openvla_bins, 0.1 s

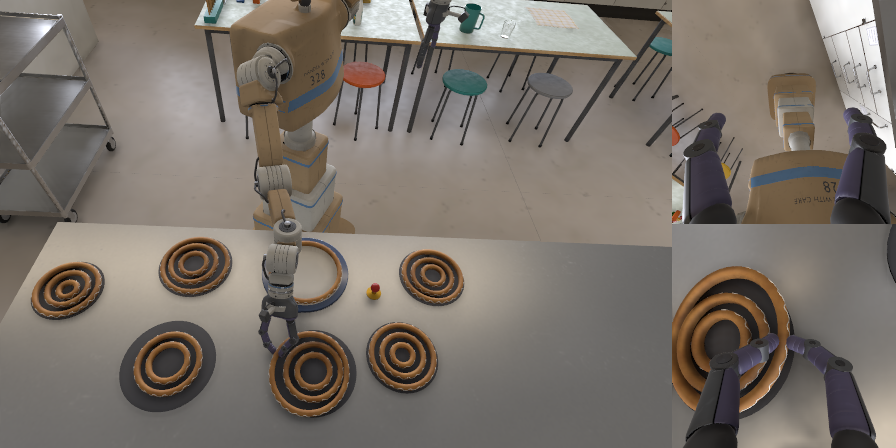R -144 309 975, -9 97 23, -93 -17 34, 6, tips 0 -13 146, 0 10 144. L 277 -520 1207, -7 64 77, -42 68 -60, 126, tips 0 75 146, 0 -74 147. Base. Camera 994, 8 -63 -77

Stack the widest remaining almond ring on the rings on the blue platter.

129 124 125 126 133 127 0 128 131 126 128 125 125 128 128 128 128 128 128 255 128 128 128 128 128 128 128 128 128
